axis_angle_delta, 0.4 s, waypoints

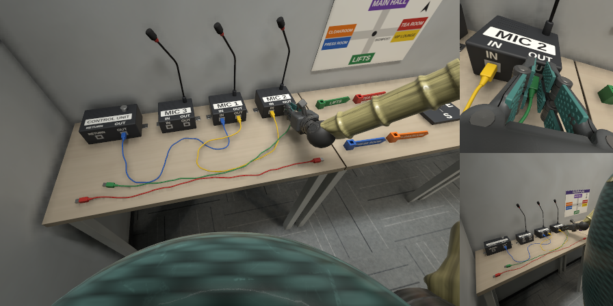R 789 -257 57, 92 17 -36, 18 -98 -1, 14. Base. Camera 124 -2 635, 61 -1 -79, -1 -100 0

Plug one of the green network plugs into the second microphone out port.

position: 1.1 0.2 0.2; rotation: 0.17 -0.99 0.03 1.2; gripper: 0.0
base: 0.0 0.0 0.0
